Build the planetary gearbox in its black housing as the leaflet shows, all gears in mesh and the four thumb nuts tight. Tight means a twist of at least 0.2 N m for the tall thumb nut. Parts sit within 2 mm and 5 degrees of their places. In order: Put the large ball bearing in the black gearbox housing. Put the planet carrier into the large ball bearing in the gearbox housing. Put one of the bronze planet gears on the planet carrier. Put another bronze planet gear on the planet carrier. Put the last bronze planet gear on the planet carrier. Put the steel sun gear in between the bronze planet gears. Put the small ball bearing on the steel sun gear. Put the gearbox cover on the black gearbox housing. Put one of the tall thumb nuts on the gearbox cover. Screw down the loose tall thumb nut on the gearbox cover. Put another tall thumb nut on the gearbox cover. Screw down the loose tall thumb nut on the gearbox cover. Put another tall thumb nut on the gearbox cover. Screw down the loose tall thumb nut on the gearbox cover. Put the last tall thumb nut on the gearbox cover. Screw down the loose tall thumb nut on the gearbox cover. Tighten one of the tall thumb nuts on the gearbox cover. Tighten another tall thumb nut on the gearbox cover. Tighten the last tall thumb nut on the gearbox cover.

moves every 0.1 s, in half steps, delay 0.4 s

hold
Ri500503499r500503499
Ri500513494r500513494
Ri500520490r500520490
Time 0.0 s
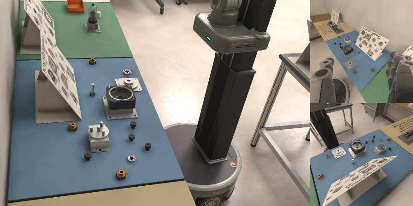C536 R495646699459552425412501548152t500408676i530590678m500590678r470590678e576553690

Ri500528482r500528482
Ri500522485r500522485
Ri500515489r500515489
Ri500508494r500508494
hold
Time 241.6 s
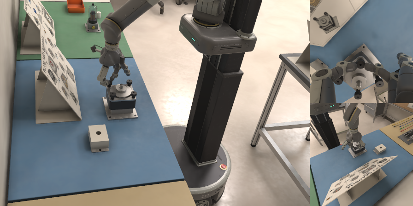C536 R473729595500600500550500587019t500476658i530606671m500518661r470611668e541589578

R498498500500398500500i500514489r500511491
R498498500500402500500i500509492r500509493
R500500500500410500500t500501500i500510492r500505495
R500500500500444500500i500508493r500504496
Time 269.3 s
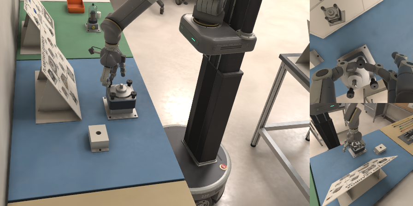C536 R473729595500600500532500595018t500477659i530594676m500518661r470595676e539587580

R500502502502506500500t500513493m500480489
R500502502502508500500t500505498m500493497
R500502502500510500500t500499500m500501500
R500502502500500500500t500498500m500502500
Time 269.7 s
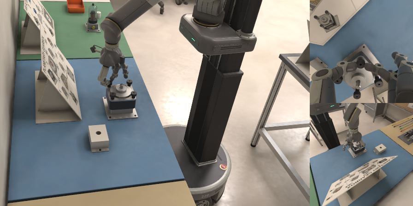C536 R473729595500600500547500588018t500477659i530594676m500518661r470595676e541589578

R500502502500456500500t500496500m500504500
R500502502500412500500t500495500m500505500
R498500502500398500500i500514493m500506500r500514493
R498498500500398500500t500498499i500520489r500520489
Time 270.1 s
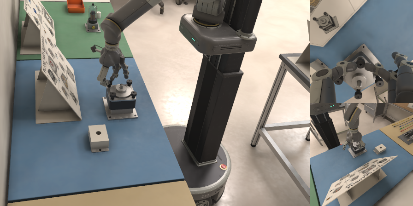C536 R473729595500600500551500586019t500476659i530594676m500518661r470595676e541590577

R500498498500400500500i500522487r500522486
R500498500500408500500i500516489r500516489
R498498500500444500500i500512491r500512491
Rm500500499
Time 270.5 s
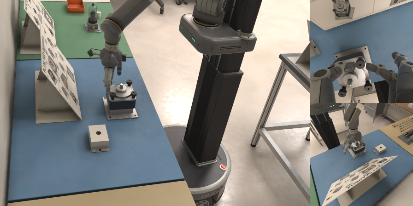C536 R473729595500600500499500600027t500472659i530596675m500523661r470597675e537585584

Rt500501500i500505496r500503497
Rr500501499
Rt500505500m500496500r500501499
R500500502500502500500t500505500m500495500
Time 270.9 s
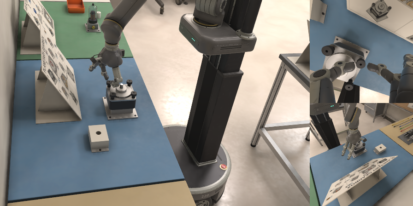C536 R473729595499600500440500580031t500472658i530620661m500526661r470621660e532580591

R502500500500506500500
R502500500500508500500t500503500m500495500
R500500502500506500500t500503500m500495500
R500500502500506500500t500503500m500495500
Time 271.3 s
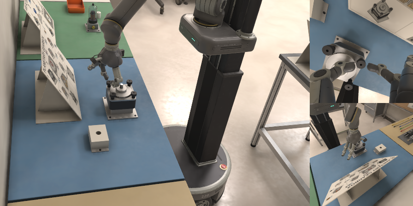C536 R473729595499600500440500580029t500473658i530624658m500525660r470622660e532580591

R500500500500508500500t500501498m500496498
R500502500500510500500t500507495i500498502m500487493r500499501
R500502500500512500500t500513492i500494505m500479487r500495504
R500500500500518500500t500515491i500491508m500476485r500491507
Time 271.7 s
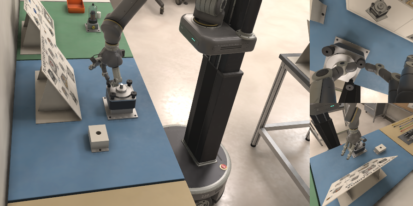C536 R473729595499600500444500583019t500477658i530624658m500519660r470623659e532580591

R500500500500526500500t500517491i500491507m500475485r500491507
R500500500500530500500i500492506r500492506
R500500500500530500500i500493505r500492505
R502500500500532500500r500492505
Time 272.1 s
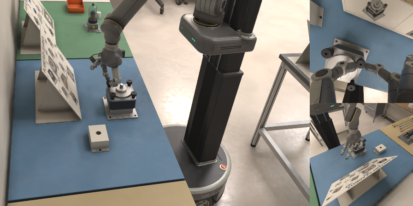C536 R473729595499600500450500586019t500476658i530622660m500519660r470621660e533581590

R500500500500530500500r500493504
R500500500500522500500i500501499r500492504
R500500500500514500500
R500502500500512500500m500475484r500494503
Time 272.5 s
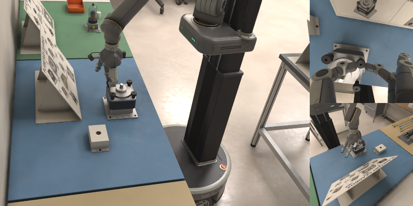C536 R473729595500600500468500595018t500477658i530609670m500518660r470611668e534582588

R500500500500498500500r500494503
hold
hold
hold
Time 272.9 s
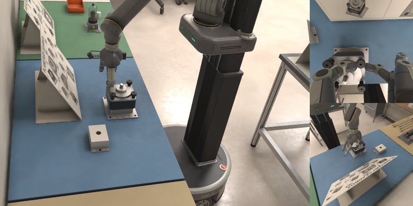C536 R473729595500600500485500599018t500477659i530604673m500518660r470601673e536583586

hold
R500500500500512500500
R500502500500524500500
R502502500500528500500
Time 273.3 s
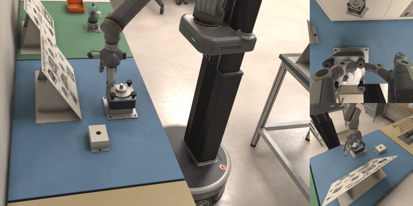C536 R473729595500600500483500599018t500477659i530603673m500518660r470596676e535583586

R502502500500528500500
R500502500500528500500
R500502500502524500500
R500502500502516500500
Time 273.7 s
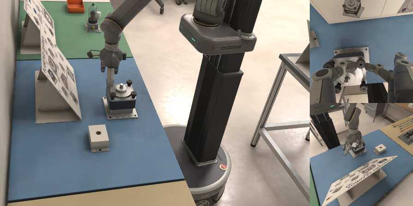C536 R473729595500600500496500600018t500477659i530603673m500519660r470596676e536584585

hold
R500502502
hold
R500502502500504500500
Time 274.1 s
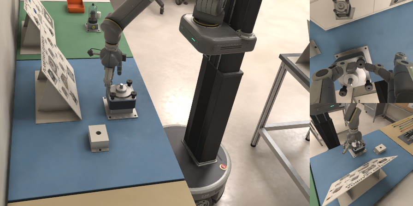C536 R473729595500600500511500599018t500477659i530603673m500519660r470596676e537585583

R500502502500512500500
R500502502500524500500
R500502502500530500500
R500502502500530500500
R500500500500530500500
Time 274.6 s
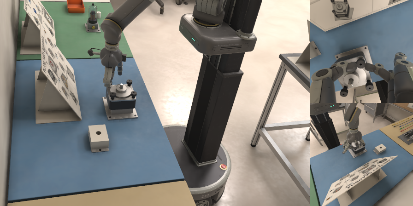C536 R473729595500600500514500599018t500477659i530603673m500518660r470596676e538586582

R500500500500530500500
R500502502500520500500
hold
hold
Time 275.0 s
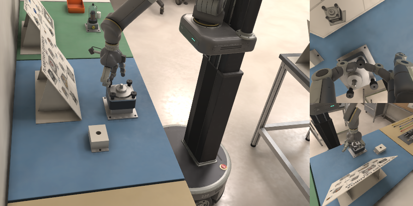C536 R473729595500600500534500594018t500477659i530603673m500518660r470596676e539587580

R500502502502504500500t500509495i500502499m500486493
R500502502502508498500t500500499i500501500m500499500
R502502500500510498500t500498500m500501500
R500502500500500500500t500497500m500503500
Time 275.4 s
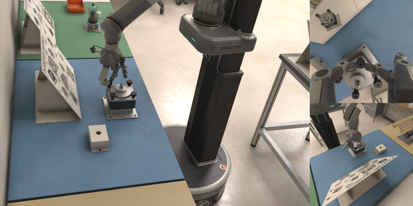C536 R473729595500600499543501590018t500477659i530603673m500518660r470596676e540588579

R500500502500458500500t500496500i500499501m500505500
R500500502500416500500t500494500i500506496m500507500r500508496
R498500502500400500500t500497500i500513491r500517491
R498500500500402500500i500511492r500520488
